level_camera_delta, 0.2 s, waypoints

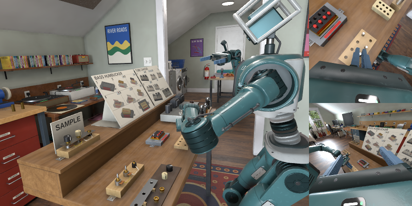R 315 44 1194, -89 13 -43, -45 -13 88, 110. L 141 400 957, -2 79 61, 100 0 3, 8. Base. Camera 458, -1 23 97, 100 5 0

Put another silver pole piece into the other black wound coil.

R500500500 L431471533501500499492 B500500500
